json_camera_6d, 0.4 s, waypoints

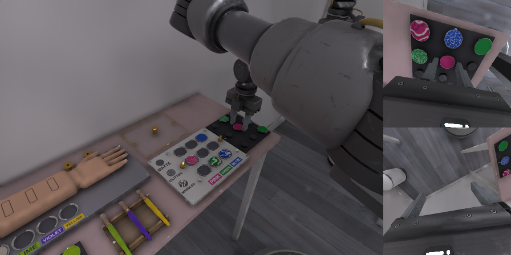R 465 -258 800, -2 78 63, -89 27 -37, 110. L 168 -14 799, -2 78 63, 69 46 -55, 43. Base. Camera 521, 2 -78 -63
{"right": {"position": [0.465, -0.258, 0.800], "rotation": [0.453, 0.568, -0.687, -0.891, 0.268, -0.365], "gripper": 0.110}, "left": {"position": [0.168, -0.014, 0.799], "rotation": [0.719, -0.422, 0.552, 0.695, 0.462, -0.551], "gripper": 0.043}, "base": [0.000, 0.000, 0.000]}

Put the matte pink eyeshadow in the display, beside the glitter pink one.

{"right": {"position": [0.466, -0.258, 0.800], "rotation": [0.453, 0.569, -0.687, -0.891, 0.268, -0.365], "gripper": 0.110}, "left": {"position": [0.169, -0.009, 0.803], "rotation": [0.723, -0.422, 0.547, 0.691, 0.465, -0.554], "gripper": 0.043}, "base": [0.000, 0.000, 0.000]}
